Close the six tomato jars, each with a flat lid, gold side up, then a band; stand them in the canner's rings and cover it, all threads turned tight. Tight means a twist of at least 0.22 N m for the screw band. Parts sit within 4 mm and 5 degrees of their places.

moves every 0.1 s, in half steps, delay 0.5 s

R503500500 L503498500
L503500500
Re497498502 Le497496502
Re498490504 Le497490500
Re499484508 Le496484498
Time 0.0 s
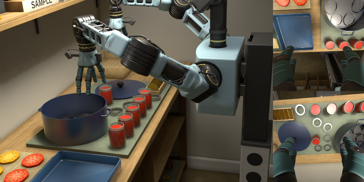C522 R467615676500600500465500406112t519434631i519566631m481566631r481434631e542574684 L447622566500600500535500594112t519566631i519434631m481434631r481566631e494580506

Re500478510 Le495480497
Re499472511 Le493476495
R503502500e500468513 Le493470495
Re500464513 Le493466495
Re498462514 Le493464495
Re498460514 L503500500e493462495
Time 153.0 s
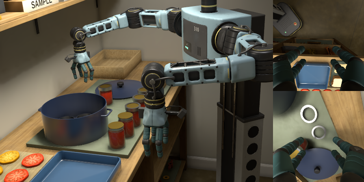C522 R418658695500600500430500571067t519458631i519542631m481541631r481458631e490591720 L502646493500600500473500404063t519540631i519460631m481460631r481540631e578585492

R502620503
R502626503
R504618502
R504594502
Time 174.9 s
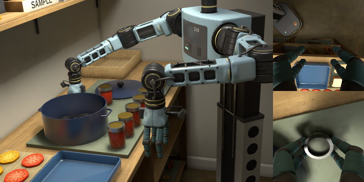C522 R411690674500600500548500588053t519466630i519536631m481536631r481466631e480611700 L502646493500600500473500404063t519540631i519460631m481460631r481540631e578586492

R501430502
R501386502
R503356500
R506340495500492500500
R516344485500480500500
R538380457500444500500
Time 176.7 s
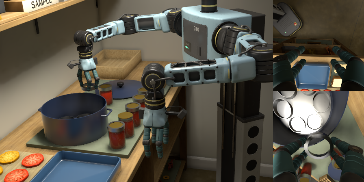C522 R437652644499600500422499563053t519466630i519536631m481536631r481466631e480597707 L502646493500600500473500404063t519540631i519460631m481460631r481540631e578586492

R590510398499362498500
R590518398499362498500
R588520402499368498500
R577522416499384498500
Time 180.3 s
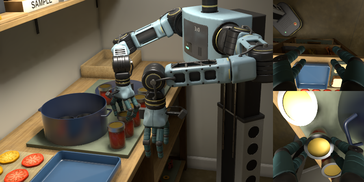C522 R473669601500600501444499583052t519467630i519535631m481535631r481467631e476616677 L502646493500600500473500404063t519540631i519460631m481460631r481540631e578586492

R501514504500646500500
R502514503500646500500
R502514503500646500500
R502514503502646499500
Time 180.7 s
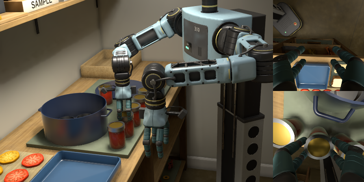C522 R473669601501600501522499598052t519467630i519535631m481535631r481467631e477620677 L502646493500600500473500404063t519540631i519460631m481460631r481540631e578586492

R501514504502644499500
R502514503499644498500e516522500
R502514503500644500500e514518502
R502514503500646500500e507508502
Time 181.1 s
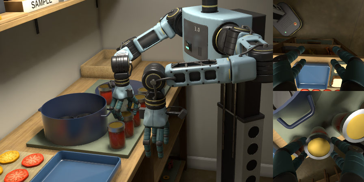C522 R473669601501600500586500551052t519467630i519535631m481535631r481466631e480625677 L502646493500600500473500404063t519540631i519460631m481460631r481540631e578586492

R502510503500646497500e509514498
R502508503499638498500
R502508503499600498500
R502508503500556500500
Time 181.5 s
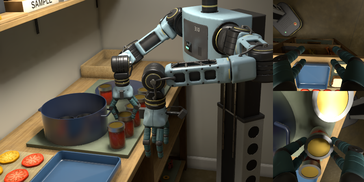C522 R473669601500600499596499474052t519466630i519535631m481535631r481466631e482628676 L502646493500600500473500404063t519540631i519460631m481460631r481540631e578585492

hold
hold
hold
hold
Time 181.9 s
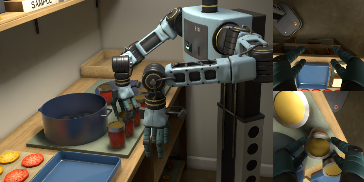C522 R473669601499600499543499410052t519467630i519535631m481535631r481466631e484630676 L502646493500600500473500404063t519540631i519460631m481460631r481540631e578586492

R501504502t500517496i500472493m500472493r500527493
R501500502t500501500i500501500m500501500r500501500
Rt500498500i500502500m500502500r500498500
R502500503500494500500t500496500i500504500m500504500r500496500
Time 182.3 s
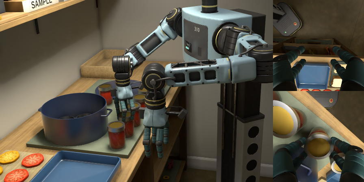C522 R473669601499600499535499406054t519466630i519536631m481536631r481465631e484631676 L502646493500600500473500404063t519540631i519460631m481460631r481540631e578586492

R502494503500460500500t500496500i500503500m500504500
R502488503500420500500i500503500m500503500
R501484502499386498500i500501500m500501500r500499500e469452509
R501486502499372498500r500499500e468448508
R500490503500368500500
R501494504500368500500
R502496503500368500500r500499500
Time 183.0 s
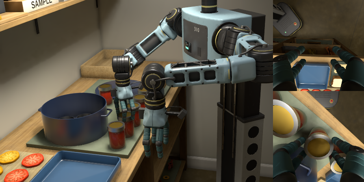C522 R473669601500600499551499414062t519461630i519540631m481540631r481462631e483630676 L502646493500600500473500404063t519540631i519460631m481460631r481540631e578586492

R502496503500368500500t499499501
R501498502500368500500
R500500503500368500500
R500502503500368500500
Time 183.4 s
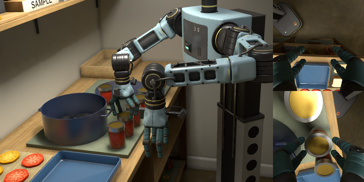C522 R473667601501600499595499470063t519461630i519540631m481540631r481461631e479622677 L502646493500600500473500404063t519540631i519460631m481460631r481540631e578585492

R500502503500368500500
R501504502500368500500
R501506502500368500500
R502510503500368500500
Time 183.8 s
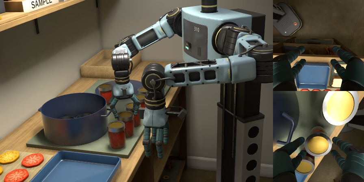C522 R473667601501600500594499534064t519460631i519540631m481540631r481460631e476618677 L502646493500600500473500404063t519540631i519460631m481460631r481540631e578585492

R502514503500374500500
R501510504500408500500
hold
hold
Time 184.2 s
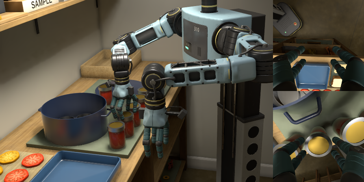C522 R473667601501600501538499593064t519460631i519540631m481540631r481460631e475614677 L502646493500600500473500404063t519540631i519460631m481460631r481540631e578585492

R501500502
hold
hold
Rt500512500i500488500m500488500r500512500
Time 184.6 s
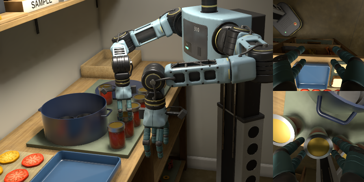C522 R473669601500600502482498598064t519460631i519540631m481540631r481460631e474612677 L502646493500600500473500404063t519540631i519460631m481460631r481540631e578585492

Rt500505500i500493500m500493500r500508500
Rt500516498i500476496m500476496r500525496
Rt500527492i500459485m500458485r500541485
Rt500535488i500449476m500448476r500551476
hold
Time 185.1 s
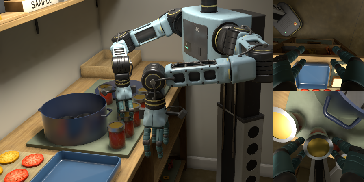C522 R473669601500600502480498598064t519460631i519540631m481540631r481460631e474612677 L502646493500600500473500404063t519540631i519460631m481460631r481540631e578585492

hold
Rt499532489
R501500504500524500500
R501504504500570500500
R502510503500614500500
R502514503498638501500
R502518503498648501500
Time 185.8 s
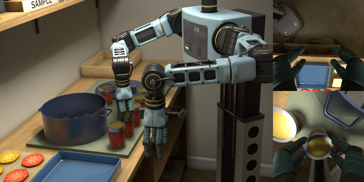C522 R473669601500600502480498598052t520466630i519535631m481535631r481466631e474612677 L502646493500600500473500404063t519540631i519460631m481460631r481540631e578585492

R502520503500650500500
R502522503500652500500
R502522503500652500500
R502522503500652500500
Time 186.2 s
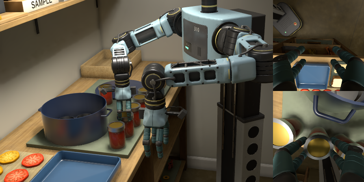C522 R473670601501600501519498598052t520467630i519535631m481535631r481466631e475615677 L502646493500600500473500404063t519540631i519460631m481460631r481540631e578585492

R502522503500652500500
R502522503500652500500
R502522503500652500500
R502522503500652500500
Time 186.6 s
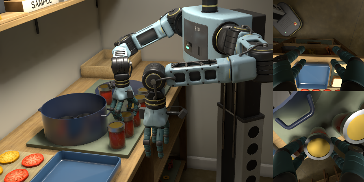C522 R473670601501600500591499542052t520466630i519534631m481535631r481466631e477619677 L502646493500600500473500404063t519540631i519460631m481460631r481540631e578585492

R502520503500652500500
R501520502502626499500
R500520503502582499500
hold
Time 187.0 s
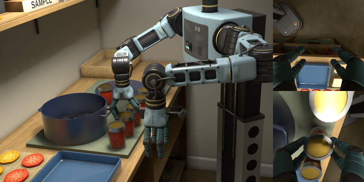C522 R473670601501600499595499469052t520466630i519534631m481535631r481466631e480624677 L502646493500600500473500404063t519540631i519460631m481460631r481540631e578585492

hold
hold
hold
R499476506
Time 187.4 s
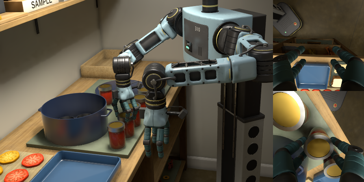C522 R474670601500600498546499411051t520467630i519534631m481535631r481466631e483628676 L502646493500600500473500404063t519540631i519460631m481460631r481540631e578585492

R499430506502500499500
R498380504e463442489
R501346504e444400491
R496334511498496501500e438366503
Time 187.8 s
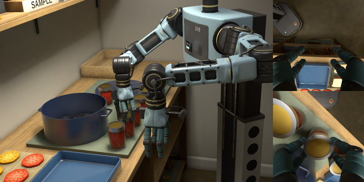C522 R474670601500600498538499408051t520467630i519534631m481535631r481466631e483629676 L502646493500600500473500404063t519540631i519460631m481460631r481540631e578585492

R482340522500492500500e446348515
R445378546500484500500e464356549
R412424572502476499500e485384571
R386464591500470500500e501424578
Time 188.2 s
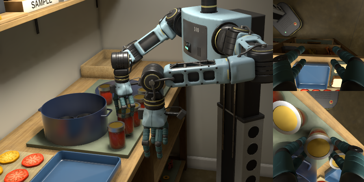C522 R473656601500600499538499407051t520467630i519534631m481535631r481466631e478622675 L501646493500600500473500404063t519540631i519460631m481460631r481540631e578586492

R377484600500468500500
R373494601500466500500
R376500601501466502500
R375502599501466502500
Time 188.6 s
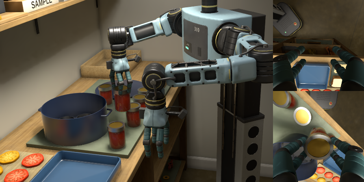C522 R466636606500600499545499411051t520467630i519534631m481535631r481466631e471599681 L502646493500600501473501404063t519540631i519460631m481460631r481540631e578585492

R378502597501466502500
R393500587501470502500
R415500570501476502500
R448498544
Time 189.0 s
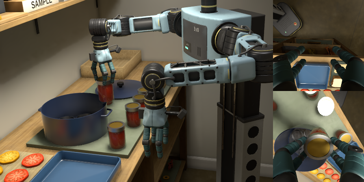C522 R445634622501600499561498420051t520467630i519534631m481535631r481466631e473594693 L502646493500600500473500404063t519540631i519460631m481460631r481540631e578586492

hold
R495496507
R503496500500498503500
hold
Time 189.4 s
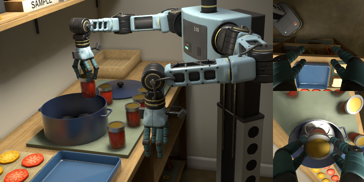C522 R427635637502600499573498432051t520467630i519534631m481535631r481466631e474593696 L501646493500600500473500404063t519540631i519460631m481460631r481540631e578586492

hold
hold
R502528503
R501560504498500501500
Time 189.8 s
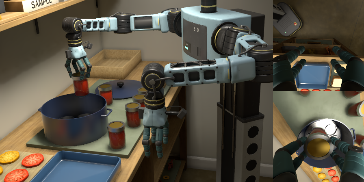C522 R424635639501600500575499434051t520467630i519534631m481535631r481466631e474593696 L502646493500600500473500404063t519540631i519460631m481460631r481540631e578586492

R502596506
R502614503
R502616503498500501500
R504608502
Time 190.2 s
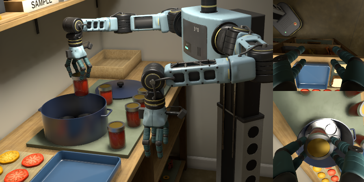C522 R424636639500600499576499435051t520467630i519534631m481535631r481466631e474593696 L502646493500600500473500404063t519540631i519460631m481460631r481540631e578586492

R504582502
R504558502
R503538500
R503530500
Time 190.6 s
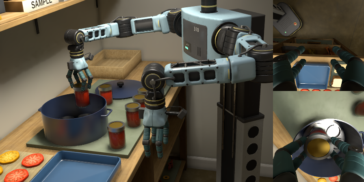C522 R424654640500600499576499435051t520467630i519534631m481535631r481466631e476600697 L502646493500600500473500404063t519540631i519460631m481460631r481540631e578586492

R503518500
hold
hold
hold
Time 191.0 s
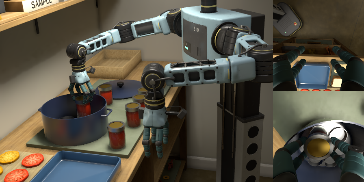C522 R424666640500600498576499435051t520467630i519534631m481535631r481466631e476604697 L502646493500600500473500404063t519540631i519460631m481460631r481540631e578586492

R502502503t499517497i500472493m500472493r500528493
Rt500499500i500501500m500499500r500501500
Rt500498500i500502500m500502500r500498500
Rt500497500i500503500m500503500r500497500
Rt500498500i500502500r500498500
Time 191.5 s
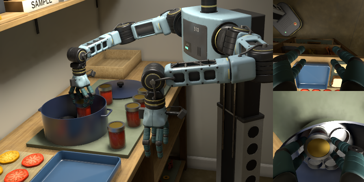C522 R424668639500600498576499435052t520466630i519535631m481535631r481466631e476605696 L502646493500600500473500404063t519540631i519460631m481460631r481540631e578586492

hold
R501482502m500501500r500499500
R503454500
R509416498
R520386497
R548390490t499499500m500499500
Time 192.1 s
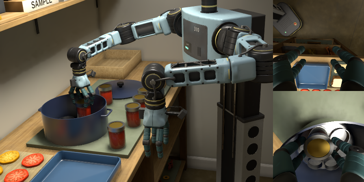C522 R424669640500600498576499435059t520463630i519538631m481539631r481462631e476605696 L502646493500600500473500404063t519540631i519460631m481460631r481540631e578586492

R586426480
R622472470502500499500
R641506465t499499501e514502527
R649522463
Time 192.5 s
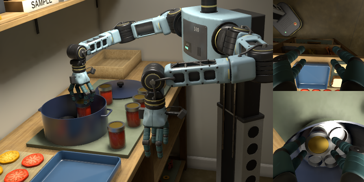C522 R424661639500600498576499435060t520463630i519539631m481539631r481462631e476602698 L502646493500600500473500404063t519540631i519460631m481460631r481540631e578586492

R651528462502500499500
R652530463
R649530463
R639528466502500496500
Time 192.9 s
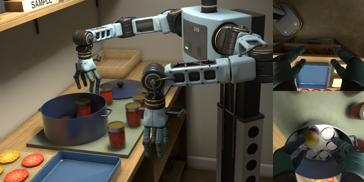C522 R438649636499600499576500435060t520462630i519539631m481539631r481462631e478600703 L502646493500600500473500404063t519540631i519460631m481460631r481540631e578586492

R616522472
R583516480
R548510490
hold
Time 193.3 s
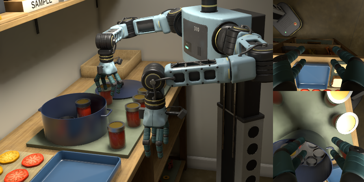C522 R462654629498600500575501434061t519461631i519539631m481538631r481462631e479602704 L502646493500600500473500404063t519540631i519460631m481460631r481540631e578585492

hold
hold
hold
hold
